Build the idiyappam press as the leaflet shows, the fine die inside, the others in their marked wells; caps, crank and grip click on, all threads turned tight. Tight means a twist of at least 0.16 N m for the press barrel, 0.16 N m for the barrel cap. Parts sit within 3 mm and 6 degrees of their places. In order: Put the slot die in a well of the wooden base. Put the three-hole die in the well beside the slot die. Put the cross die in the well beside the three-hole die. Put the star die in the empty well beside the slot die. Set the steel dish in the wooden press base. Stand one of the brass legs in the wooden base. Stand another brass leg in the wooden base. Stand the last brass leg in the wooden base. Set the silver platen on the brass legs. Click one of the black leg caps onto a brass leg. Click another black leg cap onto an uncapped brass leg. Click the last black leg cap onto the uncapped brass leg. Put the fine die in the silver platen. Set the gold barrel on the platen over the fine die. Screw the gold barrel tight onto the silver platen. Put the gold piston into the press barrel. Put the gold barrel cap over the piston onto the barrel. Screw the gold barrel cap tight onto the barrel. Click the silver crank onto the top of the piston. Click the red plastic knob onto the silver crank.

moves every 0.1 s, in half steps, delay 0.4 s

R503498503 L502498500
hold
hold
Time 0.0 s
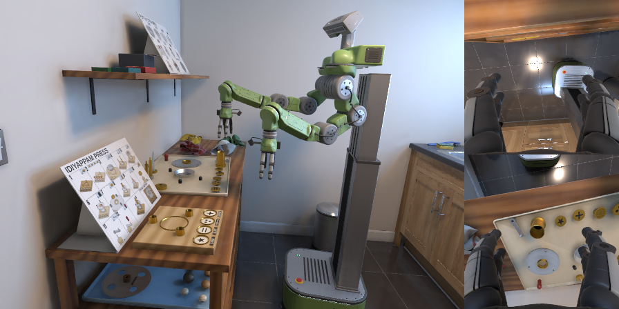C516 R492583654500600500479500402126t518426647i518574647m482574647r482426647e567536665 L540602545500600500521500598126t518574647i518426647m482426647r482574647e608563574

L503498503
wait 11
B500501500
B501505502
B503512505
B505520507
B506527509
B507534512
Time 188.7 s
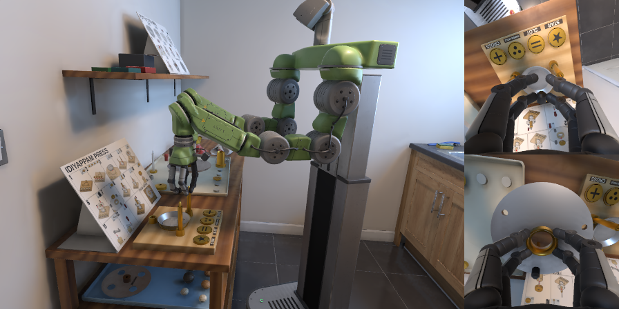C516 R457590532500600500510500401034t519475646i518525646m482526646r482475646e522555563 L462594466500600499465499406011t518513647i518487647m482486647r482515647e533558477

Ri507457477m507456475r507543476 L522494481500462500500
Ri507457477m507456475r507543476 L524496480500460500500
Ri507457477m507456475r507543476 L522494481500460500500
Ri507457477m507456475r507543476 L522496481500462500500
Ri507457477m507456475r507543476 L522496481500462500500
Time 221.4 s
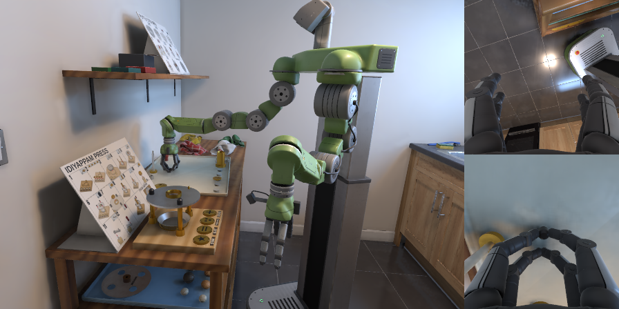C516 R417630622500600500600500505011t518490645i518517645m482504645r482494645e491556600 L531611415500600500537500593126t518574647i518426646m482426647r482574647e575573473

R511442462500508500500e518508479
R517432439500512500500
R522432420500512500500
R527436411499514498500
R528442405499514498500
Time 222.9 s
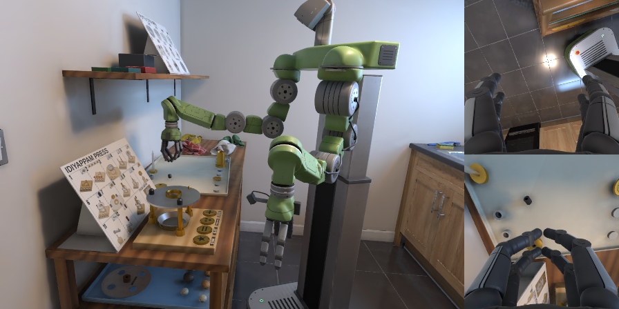C516 R428602583499600500599501484002t519493646i518511646m482506648r482493648e504555581 L531611415500600500538500593126t518574647i518426646m482426647r482574647e575573473

Rt500521487i500471482m500469480r500531480
Rt500513494i500483491m500481490r500519490
Rt500509495i500487493m500484492r500515492
Rt500505497i500492496m500489495r500510495
Rt500501499i500498499m500496498r500503498
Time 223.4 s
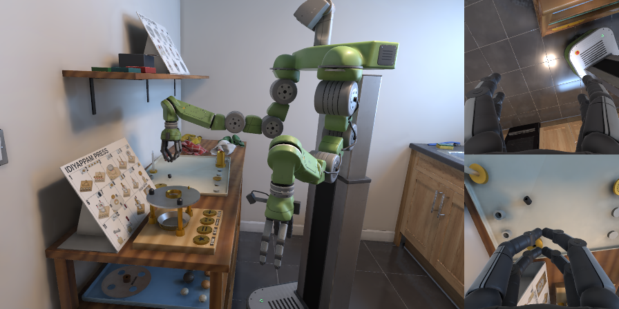C516 R428602583500600500599500484000t519495647i518507647m482506648r482494647e504554581 L531611415500600500537500593126t518574647i518426646m482426647r482574647e575573474

Ri500498498r500504497
Rt500502498i500497498m500496497r500505497
R501494502500514500500
R500490504500528500500r500505498
R499494507500538500500t500502499
R500502509500540500500
R499506512500540500500
R499508512500540500500
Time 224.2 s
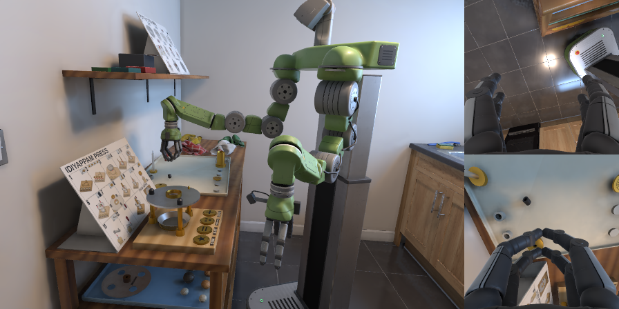C516 R428602583500600500598500481000t519495646i518508646m482506646r482494646e504554581 L531611415500600500537500593126t518574647i518426646m482426647r482574647e575573474

R499508510500540500500
R500510509500540500500m500496498r500504498
R499510507500540500500
R499510507500540500500
R499508507501538502500
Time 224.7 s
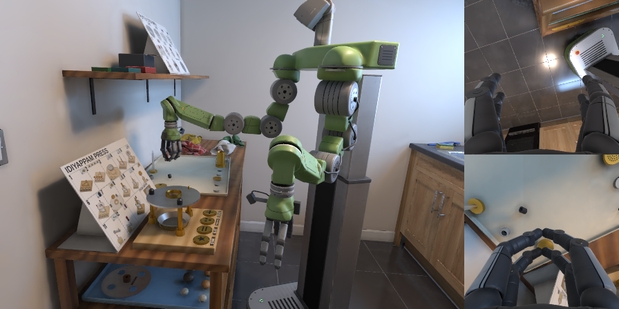C516 R427603585500600500583500445000t519495646i518508646m482506646r482494646e503556582 L531611415500600500537500593126t518574647i518426646m482426647r482574647e575573474

R499510507500538500500
R499510507500540500500
R499510507500540500500
R501512506500540500500
R501512506500540500500
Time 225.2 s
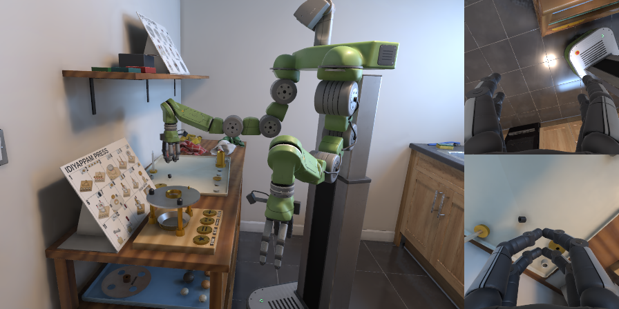C516 R427605587500600500561500421000t519495646i518508646m482506646r482494646e502560583 L531611415500600500537500593126t518574647i518426646m482426647r482574647e575573474

R501510506500538500500m500496498
R500510504500538500500
R500512504500540500500
R500512504501540502500
R502512504499540503500r500503498
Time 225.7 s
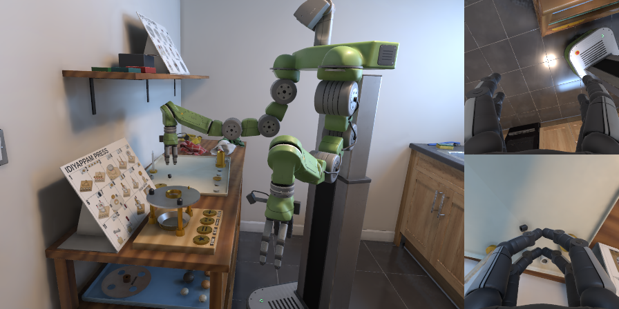C516 R426609589500600500525500403000t519495646i518508646m482506646r482494646e501563584 L531611415500600500537500593126t518574647i518426646m482426647r482574647e575573474

R502512504498540501500
R502512504500540500500
R500510504500538500500
R502512504500538500500m500497499
R502512504500540500500
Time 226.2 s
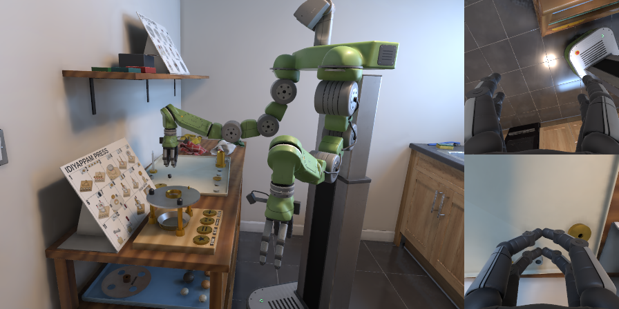C516 R426612590500600500489500401000t519495646i518508646m482506646r482494646e501566584 L531611415500600500537500593126t518574647i518426646m482426647r482574647e575573474

R501514502500540500500
R499512503500540500500
R502512504500540500500
R504512503500538500500
R503512501500538500500
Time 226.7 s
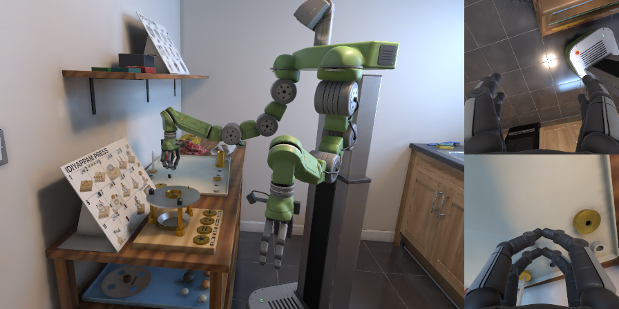C516 R425616591500600500455500411000t519495646i518508646m482506646r482493646e501569585 L531611415500600500537500593126t518574647i518426646m482426647r482574647e575573474

R501512502501540502500
R501512502501540502500
R503512501500540500500
R502512499498540501500
R503514501498538501500
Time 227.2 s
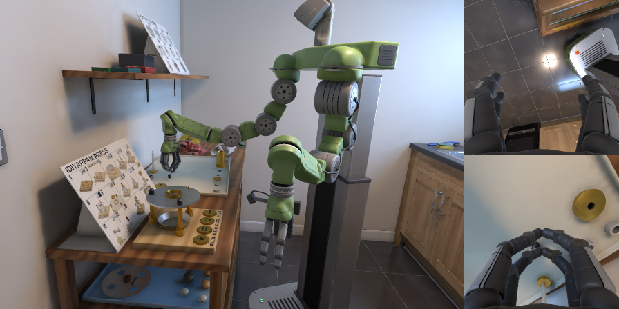C516 R425620591501600500426500432000t519495646i518508646m482506646r482493646e500572585 L531611415500600500537500593126t518574647i518426646m482426647r482574647e575573474

R501512502500526500500
R500512504
R500514504
R499514507
R499510510
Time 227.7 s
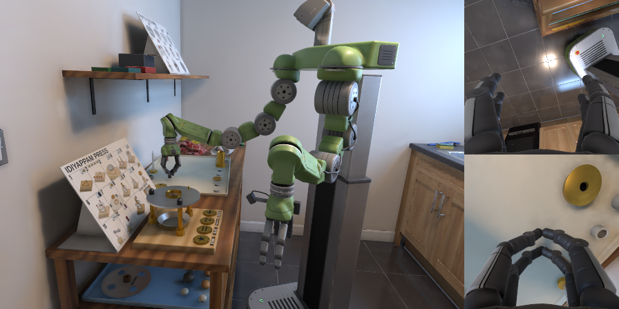C516 R425623592500600500407500462000t519495646i518508646m482506646r482493646e501574585 L531611415500600500537500593126t518574647i518426646m482426647r482574647e575573474

R499506514
R497500515
R497498515
R496500514
R496500514t500503499m500495498r500504499
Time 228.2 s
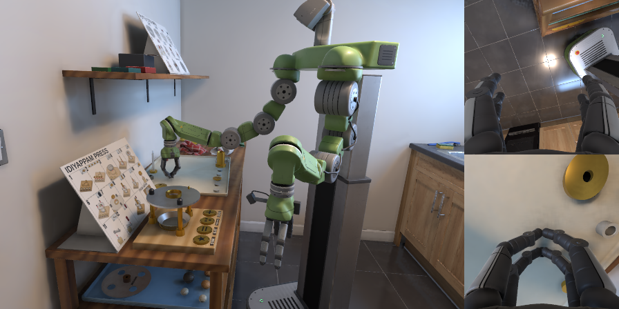C516 R424627593500600500407500464000t519495646i518508646m482506646r482493646e500575586 L531611415500600500537500593126t518574647i518426646m482426647r482574647e575573474

R499500510
hold
Rt500503499
hold
hold
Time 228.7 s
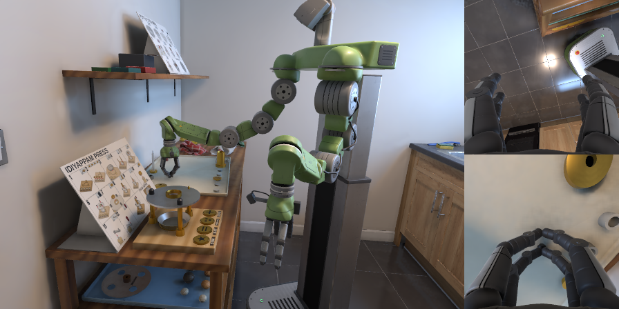C516 R423627597500600500407500464000t519495646i518508646m482506646r482493646e499574587 L531611415500600500537500593126t518574647i518426646m482426647r482574647e575573474

hold
R503488501t500502499i500497499m500496499
R503476501t500495500i500504500m500504500r500496500
R503466501t500482501i500515501m500517501r500483501
R504468498t500476501i500521501m500524501r500476501
R502472499
R502480499i500510500m500512500r500488500
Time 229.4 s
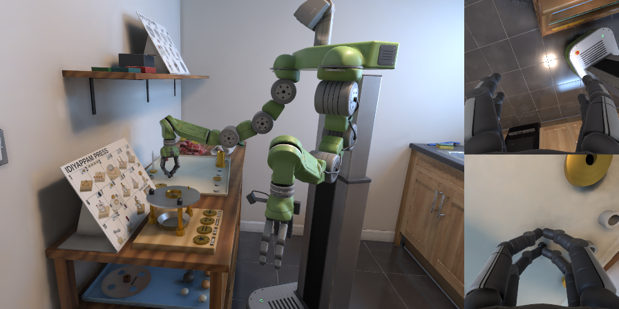C516 R423626597500600500407500464000t519495646i518508646m482506646r482493646e499574588 L531611415500600500537500593126t518574647i518426646m482426647r482574647e575573474

R503488501r500496499
Rm500501500
Rt500501500m500499500r500501500
hold
Ri500499500
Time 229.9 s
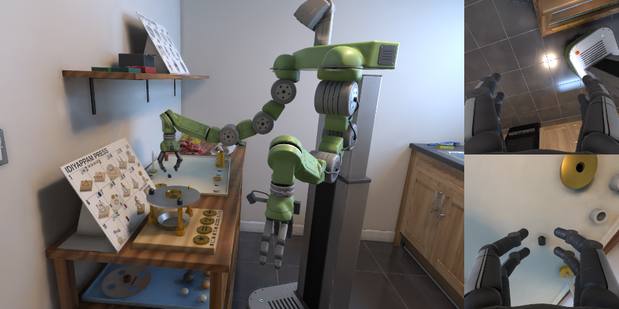C516 R423619597500600500407500464041t519471647i518529647m482529647r482470647e498571588 L531611415500600500537500593126t518574647i518426646m482426647r482574647e575573474

Rr500501500
hold
Rm500499500r500501500
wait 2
R502512499501500502500
R500526500
R502538499500498500500
R500540500
R502538499
R503530501
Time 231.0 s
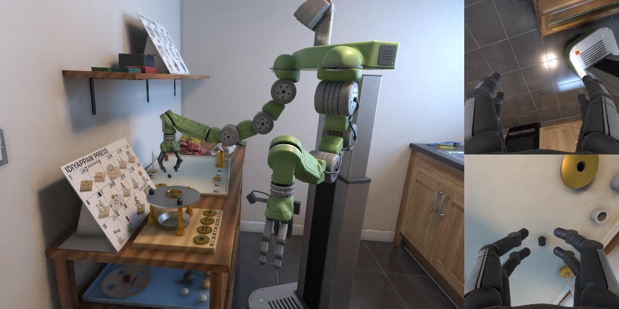C516 R423620597500600500407500464040t519472647i518528647m482528647r482472647e498572588 L531611415500600500537500593126t518574647i518426646m482426647r482574647e575573474

R503518501
hold
hold
Rt500503500i500497500m500497500r500502500
Rt500509500i500491500m500491500r500508500
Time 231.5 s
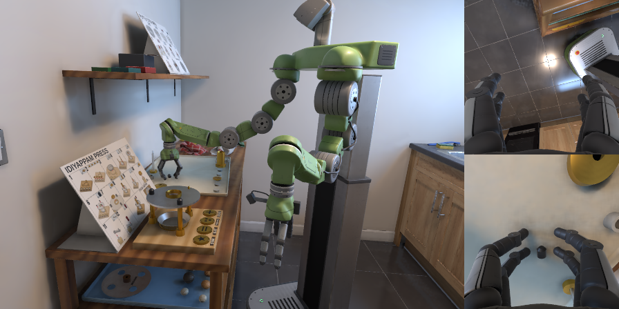C516 R423631597500600500407500463040t519472647i518528647m482528647r482472647e499575587 L531611415500600500537500593126t518574647i518426646m482426647r482574647e575573474

Rt500513500i500487500m500487500r500512500
Rt500512500i500488500m500488500r500512500
Rt500506500i500494500m500494500r500505500
Rt500503500i500495500m500496500r500505500
hold
Ri500497499m500497499r500504499
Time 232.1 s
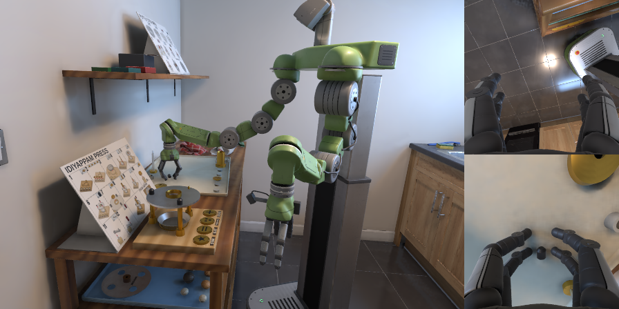C516 R423631597500600500407500463026t519479647i518522647m482521647r482478647e499575587 L531611415500600500537500593126t518574647i518426646m482426647r482574647e575573474

Ri500497499r500504499
Ri500499499m500497499r500504499
Rm500496499r500505499
hold
Rr500505499
